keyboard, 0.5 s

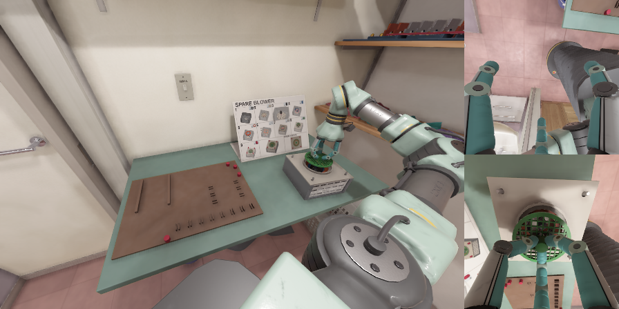R 364 379 514, 0 100 0, -28 0 -96, 14, tips 0 -15 146, 13 7 146, -14 8 146. L -396 180 -45, 0 100 0, 58 0 81, 142, tips 0 82 147, 71 -41 147, -71 -41 147. Base. Head -42 36. Camera 527, 0 59 81, 100 0 0

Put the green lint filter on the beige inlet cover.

R> d3 f11 w1 x14
